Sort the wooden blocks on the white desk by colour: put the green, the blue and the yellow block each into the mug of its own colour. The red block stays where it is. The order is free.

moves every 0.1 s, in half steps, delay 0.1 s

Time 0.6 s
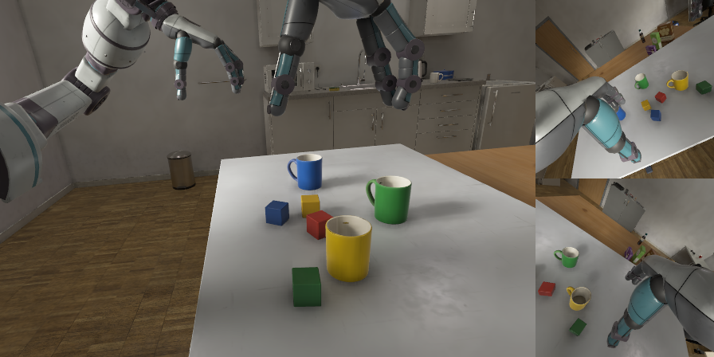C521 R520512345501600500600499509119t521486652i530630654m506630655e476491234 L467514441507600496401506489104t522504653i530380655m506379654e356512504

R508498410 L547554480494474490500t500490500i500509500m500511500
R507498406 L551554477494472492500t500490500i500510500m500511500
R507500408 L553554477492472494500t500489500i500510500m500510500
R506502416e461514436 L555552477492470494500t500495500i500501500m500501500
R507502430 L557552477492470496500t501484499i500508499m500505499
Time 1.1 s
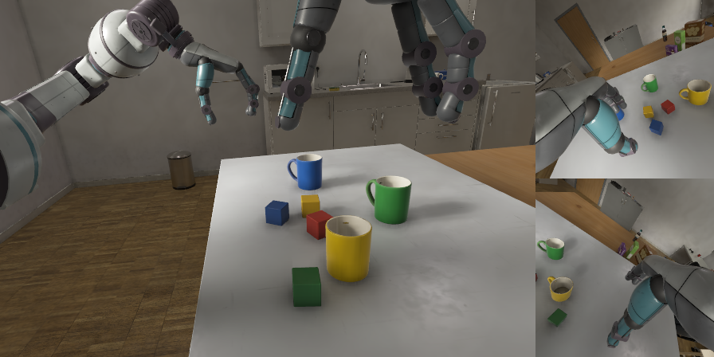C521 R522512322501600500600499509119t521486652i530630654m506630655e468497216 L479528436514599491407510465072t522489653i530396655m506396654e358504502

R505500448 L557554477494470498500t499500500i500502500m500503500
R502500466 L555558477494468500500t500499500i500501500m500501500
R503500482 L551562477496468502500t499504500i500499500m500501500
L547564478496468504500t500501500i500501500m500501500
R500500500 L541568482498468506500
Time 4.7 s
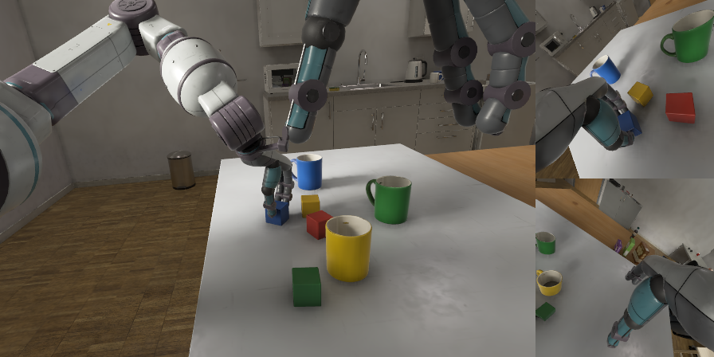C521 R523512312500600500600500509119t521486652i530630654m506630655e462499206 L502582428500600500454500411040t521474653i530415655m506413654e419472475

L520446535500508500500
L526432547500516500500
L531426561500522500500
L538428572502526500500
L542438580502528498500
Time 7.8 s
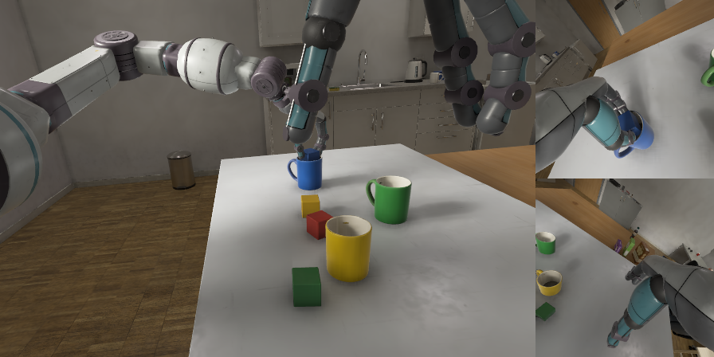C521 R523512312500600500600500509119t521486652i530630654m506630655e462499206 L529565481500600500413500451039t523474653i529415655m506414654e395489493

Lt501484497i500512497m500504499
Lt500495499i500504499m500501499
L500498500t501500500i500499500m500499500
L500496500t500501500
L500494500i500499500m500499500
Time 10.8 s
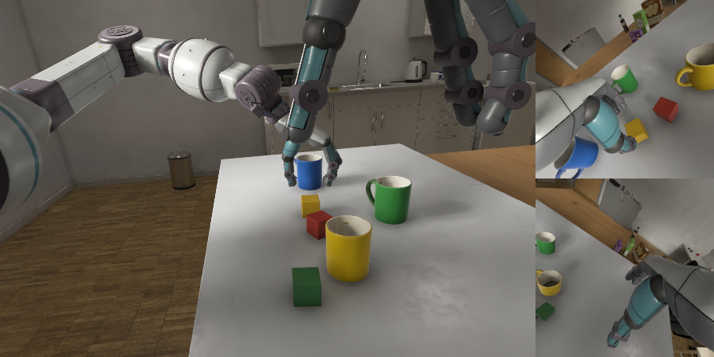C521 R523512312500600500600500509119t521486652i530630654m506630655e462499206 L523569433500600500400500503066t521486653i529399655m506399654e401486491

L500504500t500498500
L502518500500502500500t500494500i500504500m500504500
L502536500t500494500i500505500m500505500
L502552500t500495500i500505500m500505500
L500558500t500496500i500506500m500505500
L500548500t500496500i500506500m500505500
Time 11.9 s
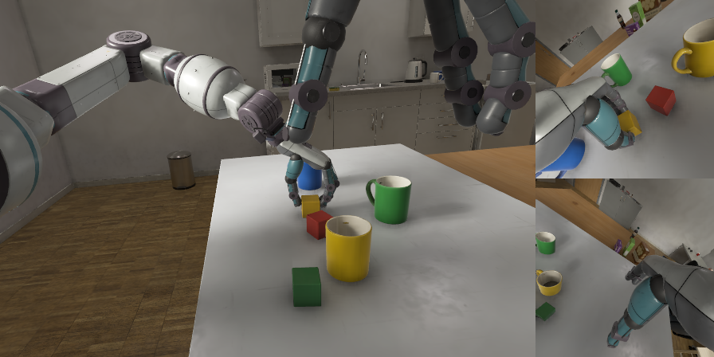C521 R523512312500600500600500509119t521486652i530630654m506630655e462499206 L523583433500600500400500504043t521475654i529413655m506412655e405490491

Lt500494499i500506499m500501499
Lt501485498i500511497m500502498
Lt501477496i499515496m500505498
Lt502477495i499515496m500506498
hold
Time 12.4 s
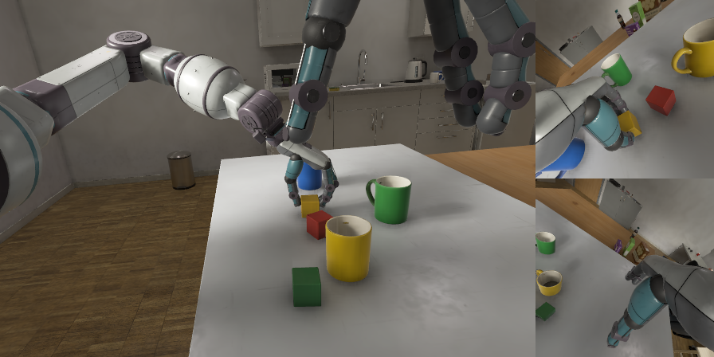C521 R523512312500600500600500509119t521486652i530630654m506630655e462499206 L523583433500600500400500504040t521475653i530415655m506413654e405490491

Li500515496m500506498
L500496500
L502482494
L501464488500502500500
L503444476500508500500
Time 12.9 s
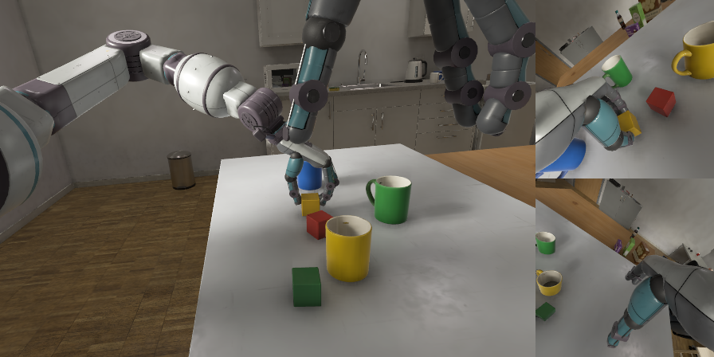C521 R523512312500600500600500509119t521486652i530630654m506630655e462499206 L523581432500600500400500504039t521474653i530415655m506414654e405489491

L504430466500516500500
L508424452500526500500
L509426441498532500500
L511432429498534500500
L512444419498534500500
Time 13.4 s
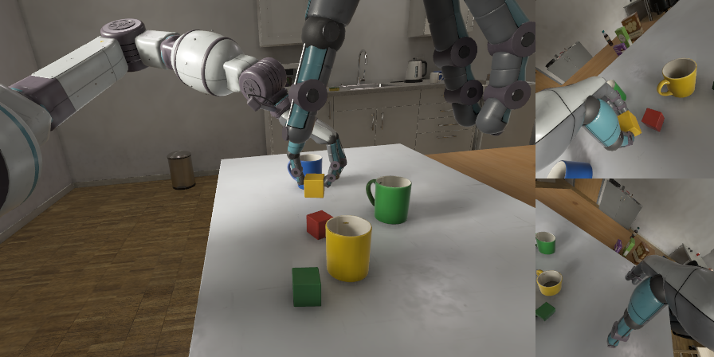C521 R523512312500600500600500509119t521486652i530630654m506630655e462499206 L525563421500600500403500524039t521474653i530415655m506414654e405483487

L512458411500534500500e545488474
L513468407498532500500
L513480403498532500500
L513488401498534500500
L513494401498534500500
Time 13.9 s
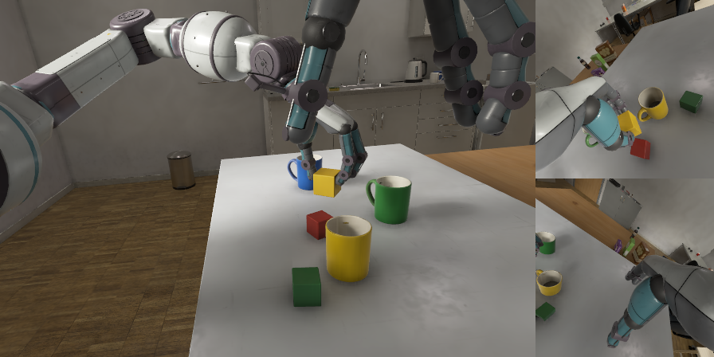C521 R523512312500600500600500509119t521486652i530630654m506630655e462499206 L528554397500600500414500551039t521474653i530415655m506414654e416479480

L513500403498534500500
L512504417498528500500
L509504431498522500500
L508502454498516500500
L505500470498510500500
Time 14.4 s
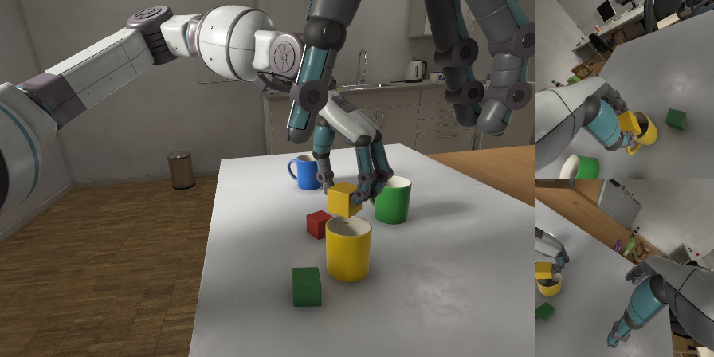C521 R523512312500600500600500509119t521486652i530630654m506630655e462499206 L531554376500600500430499571039t521474653i530415655m506414654e431480471

L501502486498506500500
L500500494498502498500
hold
hold
L500508502
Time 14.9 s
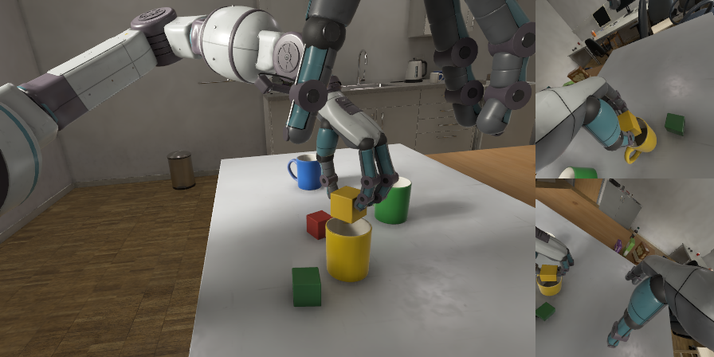C521 R523512312500600500600500509119t521486652i530630654m506630655e462499206 L532554373500600499433501574039t521474653i530415655m506414654e434481469

L502518504
L502526504
L500530502
L500532498
L500530498
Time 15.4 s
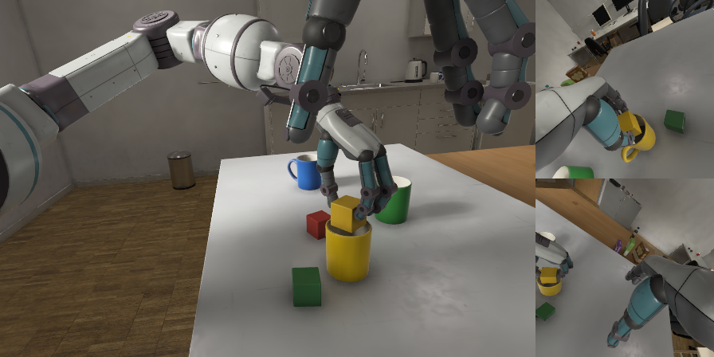C521 R523512312500600500600500509119t521486652i530630654m506630655e462499206 L532560374500600499433500574039t521474653i530415655m506414654e435482469

L500524498502500500500
L498518500
Lt504478496
hold
hold
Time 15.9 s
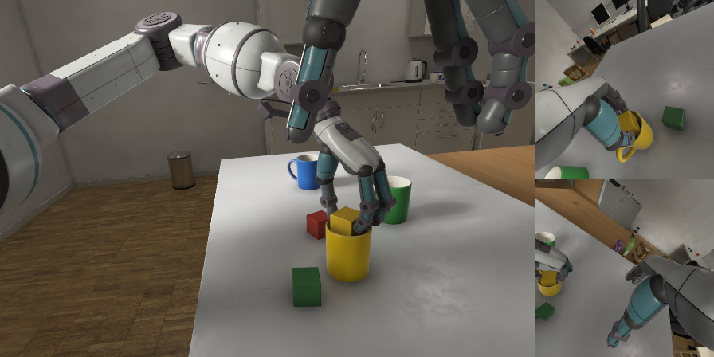C521 R523512312500600500600500509119t521486652i530630654m506630655e462499206 L532565373500600500433500574039t521474653i530415655m506414654e436483469

Lt501489498i500508498m500503499
L500498500t499500500i500501500m500500501
L500496500t499501500i500499500m500499500
L500494500
Lt500500499i500499500m500499500
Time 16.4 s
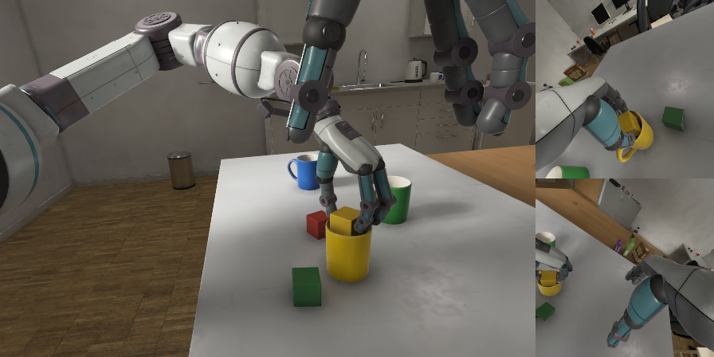C521 R523512312500600500600500509119t521486652i530630654m506630655e462499206 L532564373500600500433500574043t521477653i530413655m505412654e436483469

Li500499500m500498500
Lt500504500i500495500m500495500
Lt500508501i500489500m500491500
Lt500510501i500488500m500489500
Lt500506500
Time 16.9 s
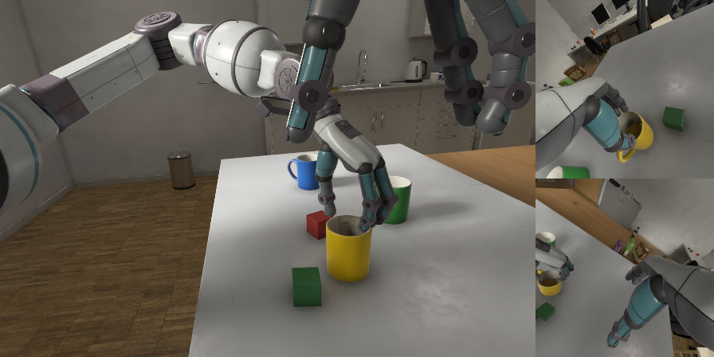C521 R523512312500600500600500509119t521486652i530630654m506630655e462499206 L532564373500600500433500574057t521482653i530405655m505405655e436483469

Lt500502500
hold
L500498500
L500488500500502500500
L496478496500508500500
L488472491500518500500
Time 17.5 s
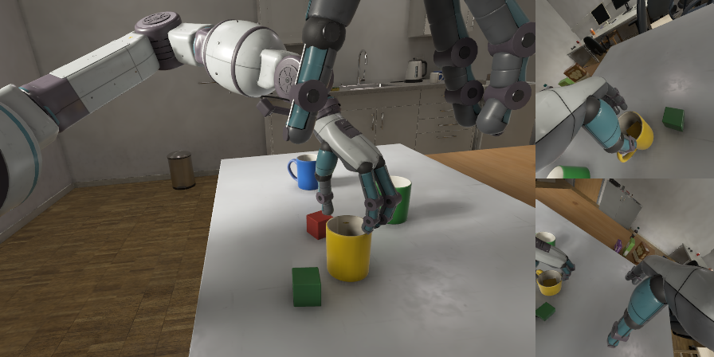C521 R523512312500600500600500509119t521486652i530630654m506630655e462499206 L532563373500600500433500574066t521486654i530399655m505399655e436483469

L477474485500528500500
L469486478500534500500
L463500472498536500500
L460512468498536502500
L460518470500536502500
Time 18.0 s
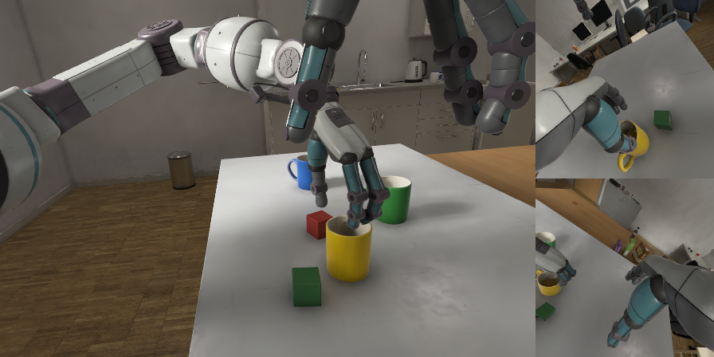C521 R523512312500600500600500509119t521486652i530630654m506630655e462499206 L525558369501600500453500588066t521486654i530399655m505399655e437488471

L460522470500538502500
L461524472498538500500
L461526472498536500500
L465526474500534502500
L471526477500530502500
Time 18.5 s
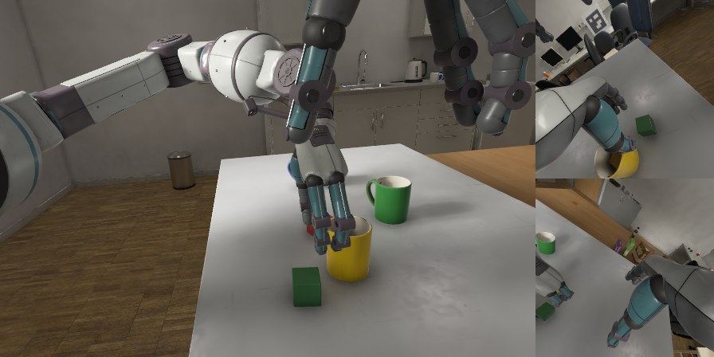C521 R523512312500600500600500509119t521486652i530630654m506630655e462499206 L515564361501600500484500599066t521486654i530399655m505399655e441496470

L479522483500524502500
L488518491500516500500
L494512496500510500500
hold
hold
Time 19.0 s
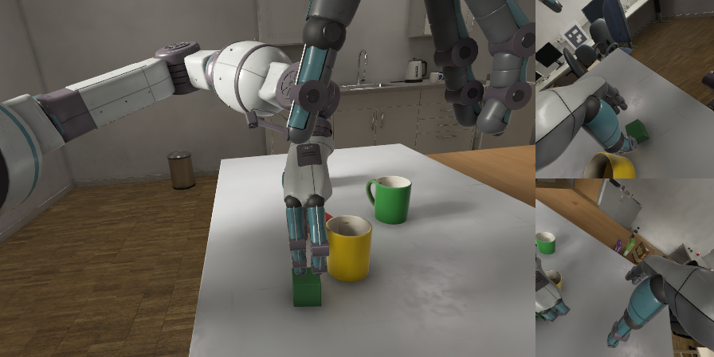C521 R523512312500600500600500509119t521486652i530630654m506630655e462499206 L510569357500600500504500600066t521486654i530399655m505399655e445500468

hold
L500518498t501498500i500501500m500501500
L498536498t501495500i500504500m500504500
L498554500500502500500t500494500i500505500m500505500
L500556502i500505500m500505500
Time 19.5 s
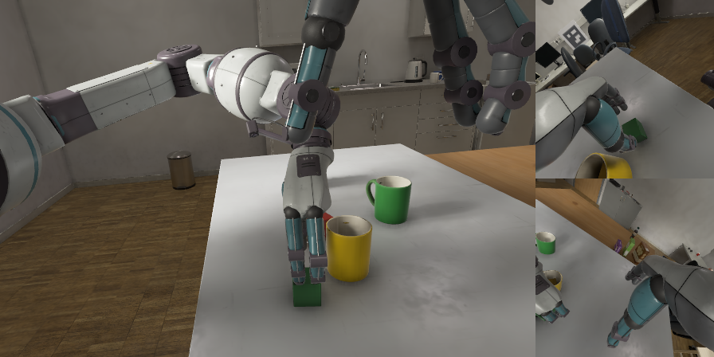C521 R523512312500600500600500509119t521486652i530630654m506630655e462499206 L510574357500600500504500600061t522483654i530402655m505402655e446502468

L500548500t500496500i500506500m500505500
L500530500t500496500i500506500m500505500
L498516500t500496500i500506500m500505500
Lt500496500i500506500m500505500
Lt500495500i500506500m500505500
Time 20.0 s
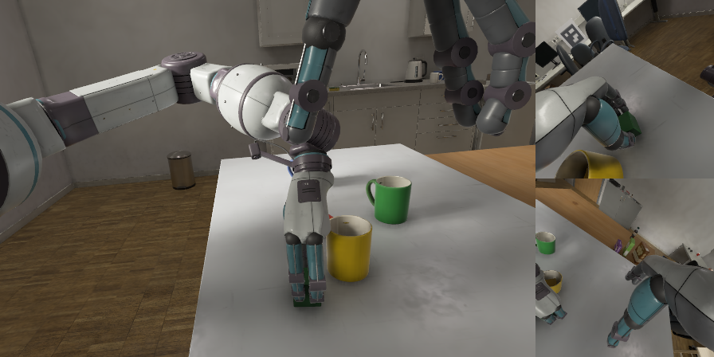C521 R523512312500600500600500509119t521486652i530630654m506630655e462499206 L510583357500600500505500600046t521477654i530411655m505410655e448506468

Lt500499500i500503500m500505500
Li500501500m500505500
Lt500493499i500506499m500501500
Lt501484497i500510497m500502498
Lt502477495i499515496m501505498
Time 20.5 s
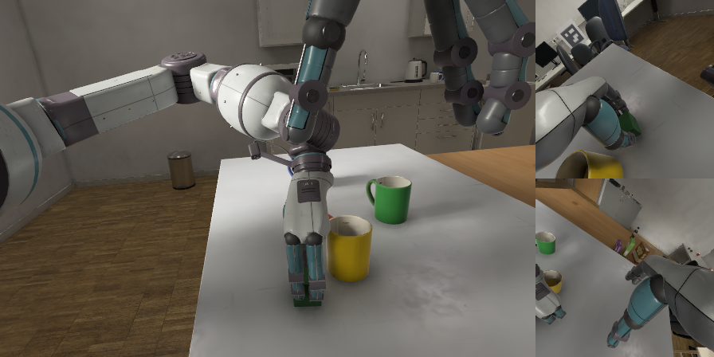C521 R523512312500600500600500509119t521486652i530630654m506630655e462499206 L510583357500600500505500600041t521476654i530414655m505414655e447506468

Lt502476495i499515496m501507498
hold
L500496500i500516496m500507498
L502480500
L502458500
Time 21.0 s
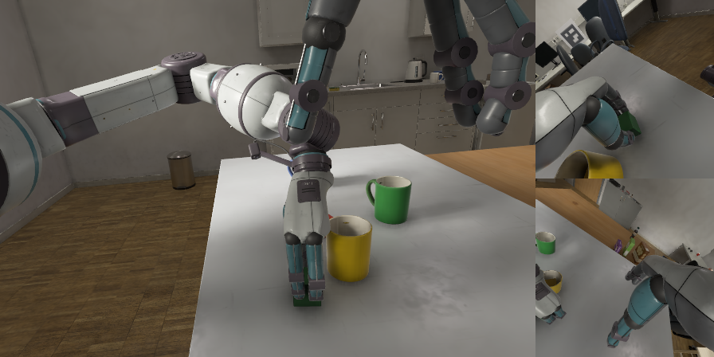C521 R523512312500600500600500509119t521486652i530630654m506630655e462499206 L510583357500600500505500600039t521474653i530415655m506414654e447506468

L500434500500496500500
L500418502500490502500
L506404508500480500500
L517404517500472500500
L534418538500466500500
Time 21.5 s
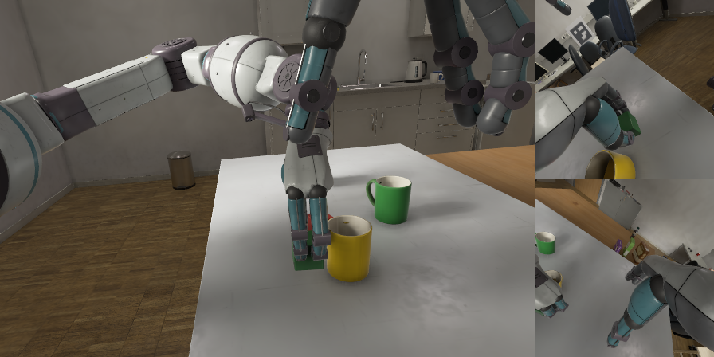C521 R523512312500600500600500509119t521486652i530630654m506630655e462499206 L511563358500600500495500600039t521474653i530415655m506414654e444498469

L553440555500466502500
L567468569500466500500
L574488574500466500500
L574500578500464500500
L574502576500464500500e491506510
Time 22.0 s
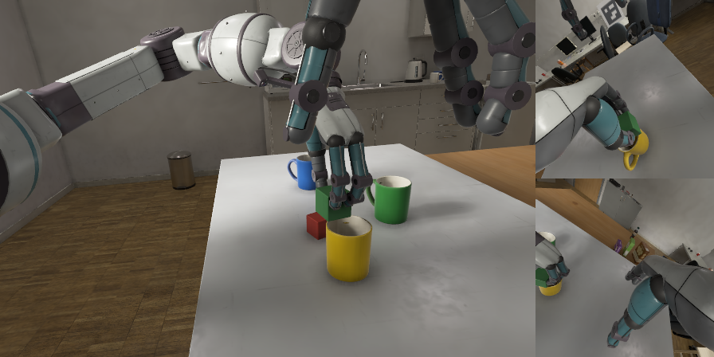C521 R523512312500600500600500509119t521486652i530630654m506630655e462499206 L526552374499600499465500593039t521474653i530415655m506414654e437491472

L574504576502466498500
L574504576502466498500
L574504578502466498500
L574506578502464498500
L576504576502464498500
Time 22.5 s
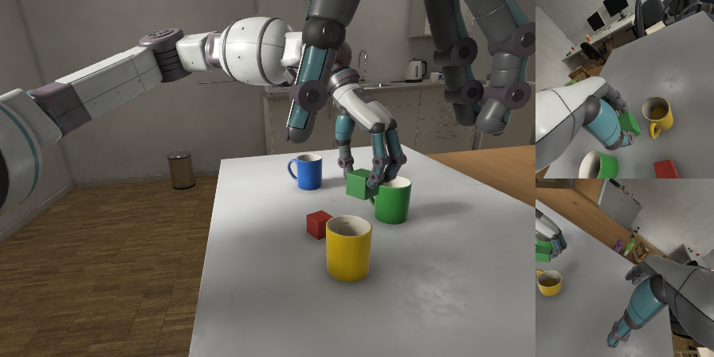C521 R523512312500600500600500509119t521486652i530630654m506630655e462499206 L547553396499600499435500576039t521474653i530415655m506414654e435491474

L574504576502466500500
L576504576502466498500t503477495i499515496
L574506574502466498500
L563504565502470498500
L551504552502476498500
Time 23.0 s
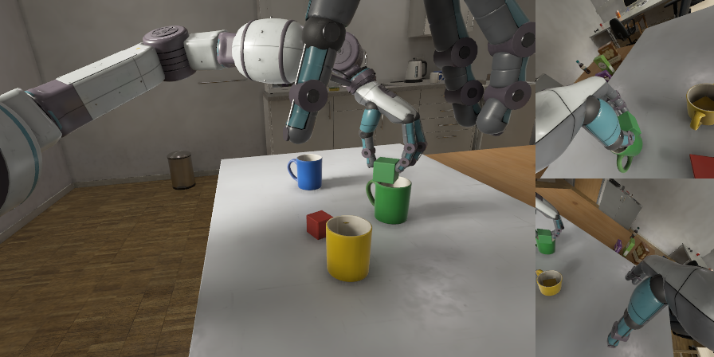C521 R523512312500600500600500509119t521486652i530630654m506630655e462499206 L563554414499600499417500555039t521474653i530415655m506414654e438491471

L536502536502484498500
L523502523502490498500
L513502511502494498500
hold
hold
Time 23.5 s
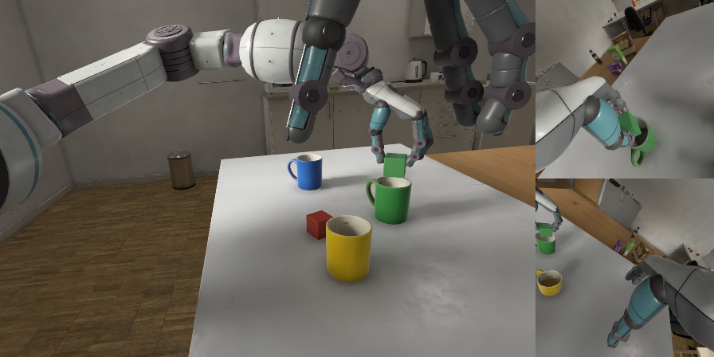C521 R523512312500600500600500509119t521486652i530630654m506630655e462499206 L570554422500600499411500545039t521474653i530415655m506414654e441491468

hold
L498508498
L498518498
L498526500
L498530500
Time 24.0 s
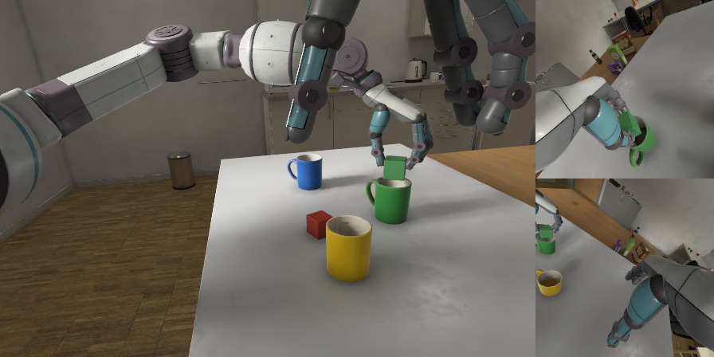C521 R523512312500600500600500509119t521486652i530630654m506630655e462499206 L570557421500600500411500545039t521474653i530415655m506414654e441491468

L498532500
L500530500
L500522500
L500516500
L500508500
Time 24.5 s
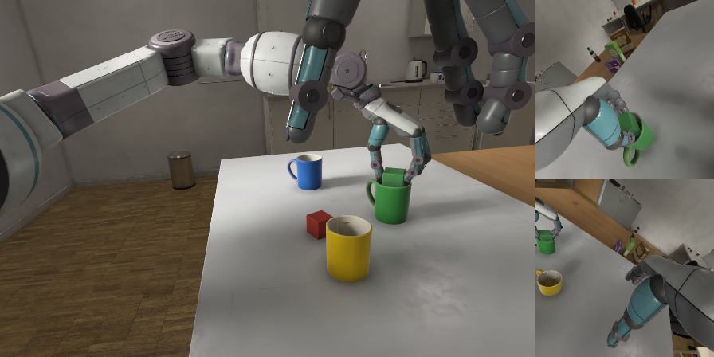C521 R523512312500600500600500509119t521486652i530630654m506630655e462499206 L570564421500600500411500545039t521474653i530415655m506414654e442494469

hold
L500500500
hold
Lt502483496i500511497m500505498
L500498500t501494499i500504499m500502499
L500496500t500501500i500499500m500499500
hold
L500496500i500499500m500499500
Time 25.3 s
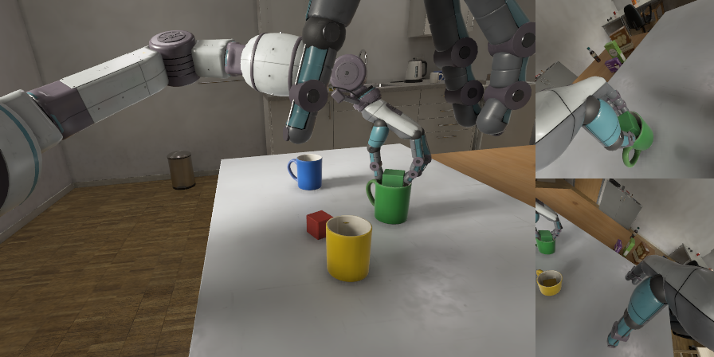C521 R523512312500600500600500509119t521486652i530630654m506630655e462499206 L570564421500600500411500545043t521476653i530413655m506413654e442494469

L500492500t500501500m500499500
L498484500t500503500i500497500m500497500
L494468500t500506500i500492500m500493500
L490452502t500507500i500489500m500490500
L478432505502500502500t500508500i500489500m500489500
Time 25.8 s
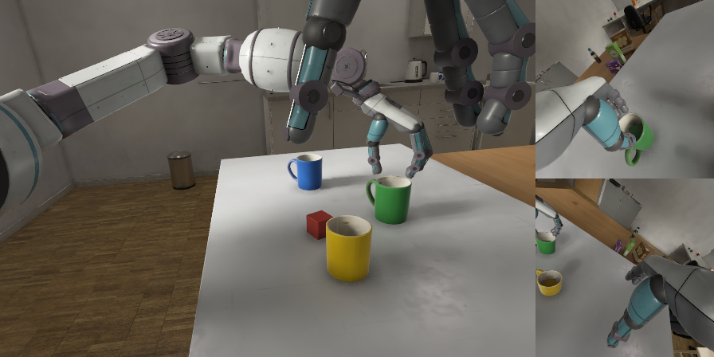C521 R523512312500600500600500509119t521486652i530630654m506630655e462499206 L569559421501600500411501545053t521481653i530407655m506407655e441493469

L462422508t500509500i500490500m500489500
L444420511t500510500i500490500m500490500
L429426514t500511500i500490500m500490500
L417436516i500492500m500492500
L413444518t500504500
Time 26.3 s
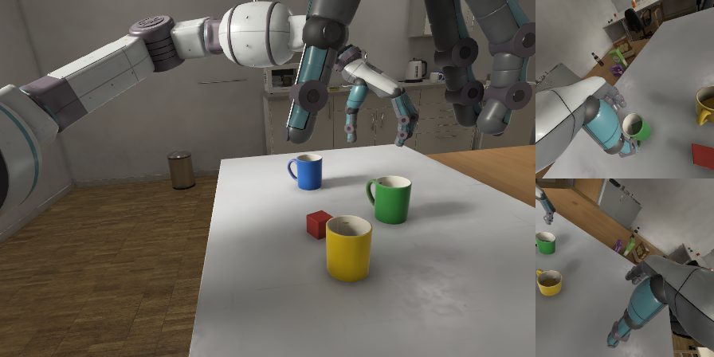C521 R523512312500600500600500509119t521486652i530630654m506630655e462499206 L556541424500600501411500545085t521495654i530390655m505390655e430484474

L421458516
L433470513
L452484508
L470490505
L486496503
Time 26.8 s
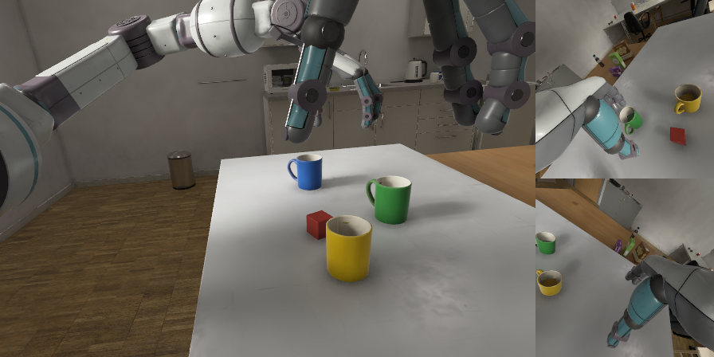C521 R523512312500600500600500509119t521486652i530630654m506630655e462499206 L539532427500600500411500545090t521498654i530387655m505387655e414482483

hold
hold
hold
L500500500
hold
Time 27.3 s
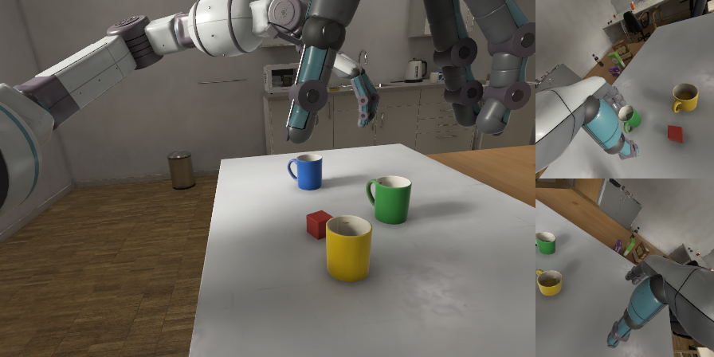C521 R523512312500600500600500509119t521486652i530630654m506630655e462499206 L538532427500600500411499545090t521498654i530387655m505387655e412482484

hold
hold
hold
hold
hold
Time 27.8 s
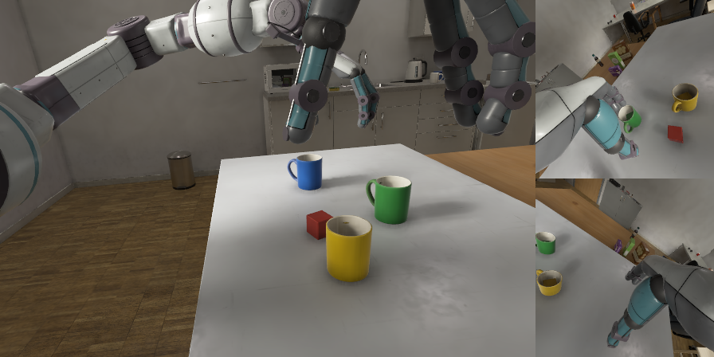C521 R523512312500600500600500509119t521486652i530630654m506630655e462499206 L538532427500600500411499545090t521498654i530387655m505387655e412482484

done
